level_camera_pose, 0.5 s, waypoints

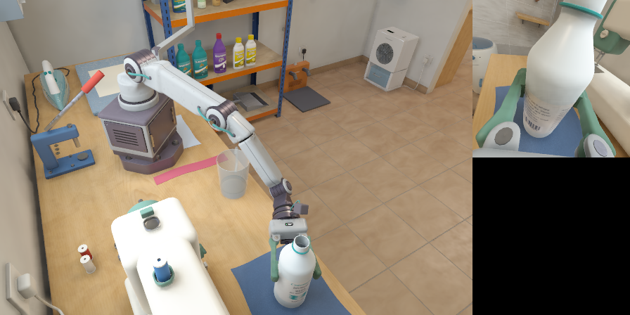R 129 659 360, 6 17 -98, -100 0 -7, 76. Camera 768, 0 67 75, 100 0 0
R532665340506517402400500493076

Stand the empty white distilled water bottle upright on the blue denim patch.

R532665340506517402400501494100
